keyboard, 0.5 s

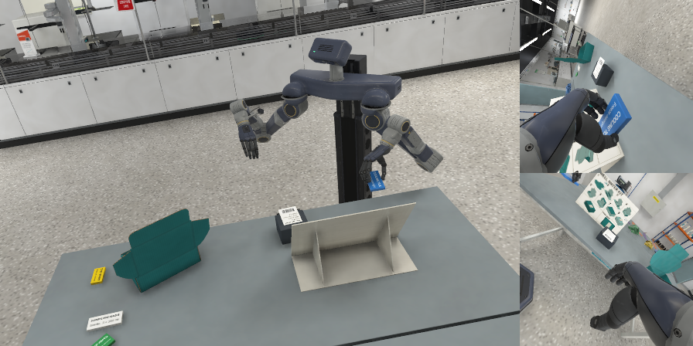R -163 960 1874, 3 100 -9, 25 -9 -96, 80, tips 15 -1 124, 21 95 125, 4 94 125, -12 95 122, -27 96 107. L 342 960 1513, 1 91 -41, 100 0 3, 51, tips 16 -17 124, 20 -84 126, 5 -81 126, -13 -77 122, -27 -78 109. Base. Camera 1932, -7 50 86, 99 14 0

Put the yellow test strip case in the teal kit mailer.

L> x15 B 114 -81 8.3
